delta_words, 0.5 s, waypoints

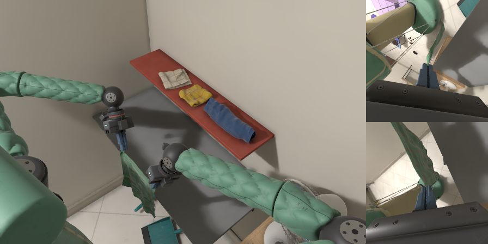R -102 905 547, -39 92 7, 86 34 38, 2. L -242 906 723, 18 77 -61, 73 31 61, 2. Base. Camera 1164, 0 72 69, 100 0 0

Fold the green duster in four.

R left 5 down 63 near 4 tipaway 0 close 2 L left 6 down 63 near 4 tipaway 0 open 1 B500500500
